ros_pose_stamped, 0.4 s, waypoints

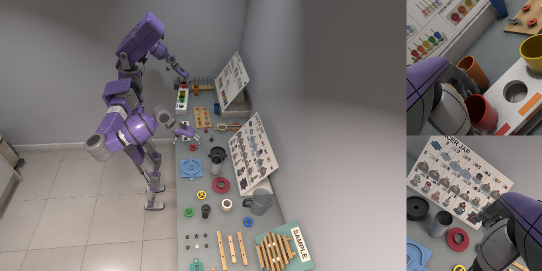R 292 -390 1193, 0 0 -100, 100 0 0, 96, tips 15 -12 123, 21 106 124, 4 106 125, -13 107 122. L 305 484 944, 3 3 -100, -94 34 -2, 58, tips 15 -10 125, 24 -83 126, 7 -83 126, -10 -40 66. Base. Camera 267 -1187 2070, 9 69 -72, 100 -9 4
right_pose: {position: {x: 0.2920, y: -0.3901, z: 1.1927}, orientation: {x: -0.708, y: -0.707, z: 0.001, w: 0.000}}
right_gripper: {position: 0.0960}
right_thumb: {thumb_x: 0.0150, thumb_y: -0.0120, thumb_z: 0.1231}
right_index: {index_x: 0.0211, index_y: 0.1056, index_z: 0.1242}
right_middle: {middle_x: 0.0040, middle_y: 0.1063, middle_z: 0.1253}
right_ring: {ring_x: -0.0125, ring_y: 0.1067, ring_z: 0.1216}
left_pose: {position: {x: 0.3050, y: 0.4835, z: 0.9442}, orientation: {x: -0.577, y: 0.817, z: 0.003, w: 0.018}}
left_gripper: {position: 0.0584}
left_thumb: {thumb_x: 0.0150, thumb_y: -0.0100, thumb_z: 0.1246}
left_index: {index_x: 0.0241, index_y: -0.0834, index_z: 0.1255}
left_middle: {middle_x: 0.0068, middle_y: -0.0833, middle_z: 0.1255}
left_ring: {ring_x: -0.0099, ring_y: -0.0400, ring_z: 0.0655}
base: {forward: 0.0000, left: 0.0000, turn_left: 0.000}

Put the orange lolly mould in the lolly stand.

right_pose: {position: {x: 0.2918, y: -0.3899, z: 1.1929}, orientation: {x: -0.708, y: -0.707, z: 0.000, w: 0.000}}
left_pose: {position: {x: 0.3392, y: 0.4688, z: 0.9885}, orientation: {x: -0.577, y: 0.817, z: 0.002, w: 0.013}}
left_gripper: {position: 0.0588}
left_thumb: {thumb_x: 0.0154, thumb_y: -0.0094, thumb_z: 0.1246}
left_index: {index_x: 0.0241, index_y: -0.0837, index_z: 0.1255}
left_middle: {middle_x: 0.0067, middle_y: -0.0833, middle_z: 0.1255}
left_ring: {ring_x: -0.0098, ring_y: -0.0400, ring_z: 0.0656}
base: {forward: 0.0001, left: 0.0001, turn_left: 0.000}
